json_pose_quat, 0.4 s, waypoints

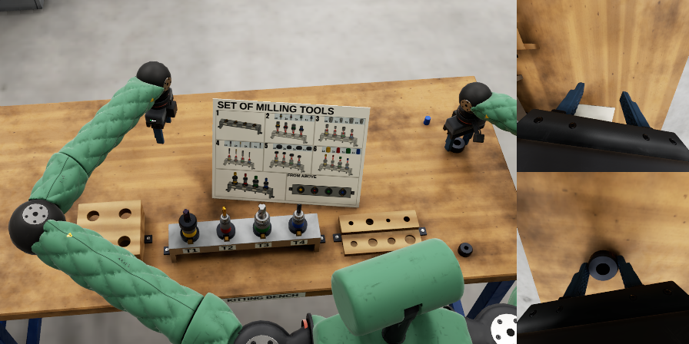R 809 -389 815, 0 0 -100, -34 94 0, 50. L 803 477 952, 0 0 -100, 97 -23 0, 65. Base. Camera -387 272 2426, 57 -3 -82, -5 -100 0
{"right": {"position": [0.809, -0.389, 0.815], "rotation": [0.001, -0.175, 0.985, 0.002], "gripper": 0.050}, "left": {"position": [0.803, 0.477, 0.952], "rotation": [0.002, 0.785, 0.620, 0.000], "gripper": 0.065}, "base": [0.000, 0.000, 0.000]}

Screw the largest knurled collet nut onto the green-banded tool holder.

{"right": {"position": [0.798, -0.375, 0.850], "rotation": [0.001, -0.169, 0.986, -0.002], "gripper": 0.040}, "left": {"position": [0.803, 0.476, 0.952], "rotation": [0.000, 0.789, 0.614, 0.000]}}
